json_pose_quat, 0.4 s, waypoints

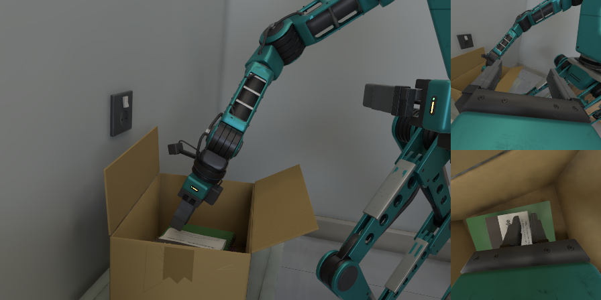R 485 -352 416, 27 -29 -92, -73 -68 0, 23. L 391 65 756, -39 -92 -7, -92 39 2, 94. Camera 857 366 811, -53 -80 -27, -85 53 9
{"right": {"position": [0.485, -0.352, 0.416], "rotation": [0.081, 0.898, -0.391, 0.187], "gripper": 0.023}, "left": {"position": [0.391, 0.065, 0.756], "rotation": [0.572, 0.410, -0.606, 0.372], "gripper": 0.094}}

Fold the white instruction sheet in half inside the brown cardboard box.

{"right": {"position": [0.487, -0.352, 0.393], "rotation": [0.082, 0.897, -0.391, 0.189], "gripper": 0.000}}
